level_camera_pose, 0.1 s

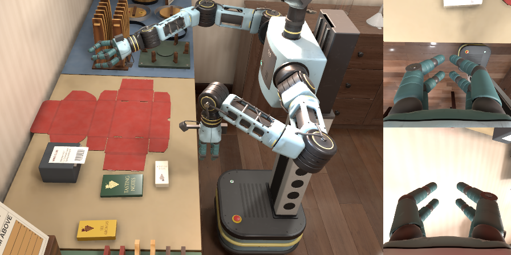R -317 734 1209, -89 21 -40, 41 1 -91, 35, tips 19 -26 131, 19 25 131, -19 25 131, -19 -25 131. L 93 830 827, 0 100 0, -2 0 100, 8, tips 19 12 131, 19 -12 131, -19 -12 131, -19 12 131. Base. Camera 1803, 3 66 75, 100 -5 0
R421683552411521460541501409035t500500500i500500500m500500500r500500500 L523708457500600500498500600008t500500500i500500500m500500500r500500500 B500500500

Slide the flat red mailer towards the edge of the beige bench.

R427694566418554481508478403035i500501501m500501501r500499501 Li500501499m500501499r500499499
